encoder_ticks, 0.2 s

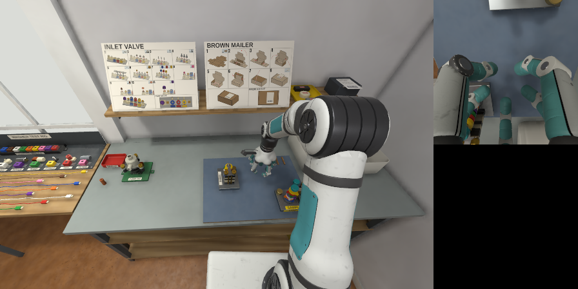R joints 3 26 110 1 44 48, 558 -21 158, 0 1 -100, 62 -79 -1, 47, tips 0 -31 146, 30 -10 146, 18 25 146, -19 26 146, -31 -10 146. Torso joints 758. Base. Camera 24 188 857, 71 1 -71, 2 -100 0
2080,2342,3304,2056,2545,2599,47,0,-31,146,30,-10,146,18,25,146,-19,26,146,-31,-10,146,758,0,0,2048

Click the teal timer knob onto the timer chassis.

2153,2363,3283,2047,2546,2515,47,0,-31,146,30,-9,146,18,25,146,-19,26,146,-30,-10,146,758,0,0,2048
